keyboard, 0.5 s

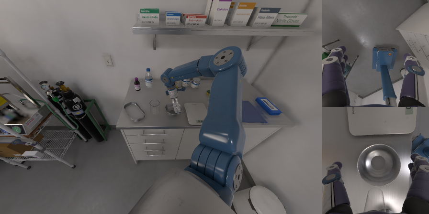R 121 536 577, 31 95 2, 4 1 -100, 126, tips 0 -86 139, 12 84 140, -12 84 140. L -575 426 155, 0 100 0, 69 0 72, 126, tips 0 75 145, 12 -74 147, -12 -74 147. Camera 629, 1 70 71, 100 -1 0

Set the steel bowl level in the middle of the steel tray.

R> a7 f4 s4 q1 l1
